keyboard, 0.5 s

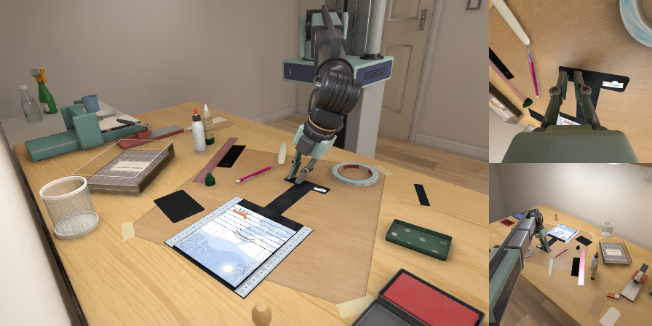R 110 362 660, -29 92 26, 69 38 -61, 12. Camera 382, -2 44 90, 100 5 0

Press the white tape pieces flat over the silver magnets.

> d1 i2 j3 x1
